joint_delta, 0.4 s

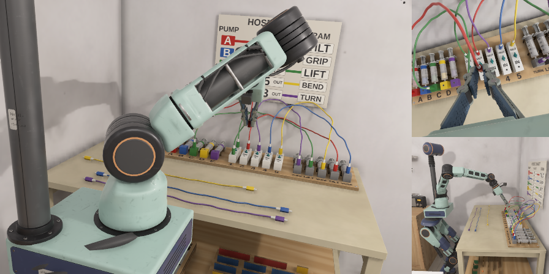R joints -118 -53 -103 96 -72 47 34, 676 -122 984, 55 -1 -84, 0 -100 0, 13. Torso joints 297. Camera -521 -281 1295, 92 24 -31, 28 -96 7

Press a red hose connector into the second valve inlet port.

R482475418566372397617488
